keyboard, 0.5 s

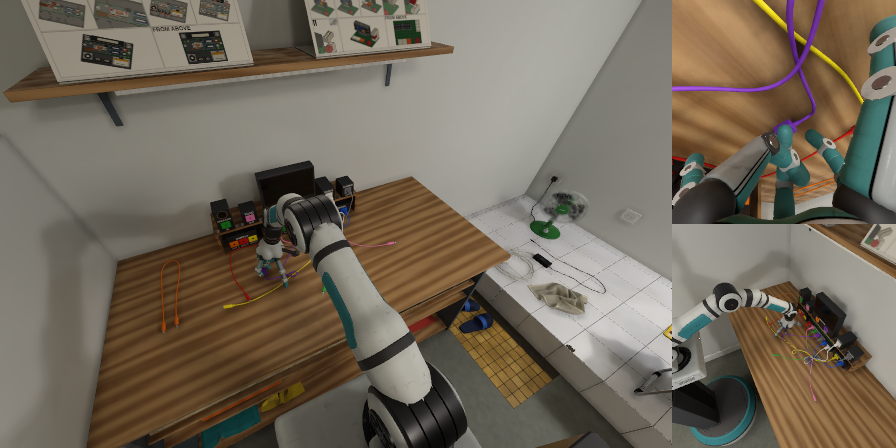R -269 840 646, -23 97 -11, -87 -26 -41, 30, tips 0 28 100, 112 -36 129, 22 30 147, 3 -3 136, -110 -36 130. Base. Camera 866, 0 68 73, 100 0 0

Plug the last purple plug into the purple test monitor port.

> d4 r27 s11 i1 e17 l4 x1
